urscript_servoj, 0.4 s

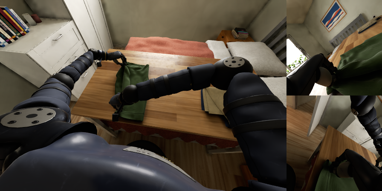R joints 91 -12 -111 101 62 -41 43, 286 231 42, 0 -5 -100, 9 99 -5, 0, tips 16 41 126, 22 52 126, 8 52 126, -12 47 121, -28 49 109. L joints 49 50 -45 48 135 -63 -90, 643 372 52, 31 -44 -85, -48 69 -53, 0, tips 16 -33 124, 22 -48 125, 2 -48 126, -13 -47 121, -28 -49 109. Torso joints 655. Base. Head 20 57. Camera 115 24 553, 51 19 -84, 34 -94 0
servoj([1.5877, -0.2114, -1.9351, 1.7632, 1.0906, -0.7198, 0.7489]) # right
rq_move(255) # right
set_thumb([0.016, 0.041, 0.126]) # right
set_index([0.022, 0.052, 0.126]) # right
set_middle([0.008, 0.052, 0.126]) # right
set_ring([-0.012, 0.047, 0.121]) # right
set_little([-0.028, 0.049, 0.109]) # right
servoj([0.8515, 0.8677, -0.7899, 0.8369, 2.3627, -1.1064, -1.5707]) # left
rq_move(255) # left
set_thumb([0.016, -0.033, 0.124]) # left
set_index([0.022, -0.048, 0.125]) # left
set_middle([0.002, -0.048, 0.126]) # left
set_ring([-0.013, -0.047, 0.121]) # left
set_little([-0.028, -0.049, 0.109]) # left
set_torso([0.655])
set_base([0.000, 0.000, 0.0000])
set_head([0.3519, 1.0013])

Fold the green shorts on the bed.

servoj([1.5291, -0.2360, -1.9077, 1.6983, 1.1420, -0.7817, 0.6593]) # right
set_thumb([0.021, 0.084, 0.100]) # right
set_index([0.019, 0.026, 0.113]) # right
set_middle([0.005, 0.038, 0.119]) # right
set_ring([-0.012, 0.047, 0.122]) # right
set_little([-0.027, 0.049, 0.109]) # right
servoj([0.7780, 0.8214, -0.6769, 0.7422, 2.4583, -1.1475, -1.7053]) # left
set_thumb([0.021, -0.074, 0.103]) # left
set_index([0.018, -0.026, 0.114]) # left
set_middle([0.006, -0.036, 0.119]) # left
set_ring([-0.013, -0.047, 0.122]) # left
set_torso([0.656])
set_base([0.000, 0.000, 0.0004])
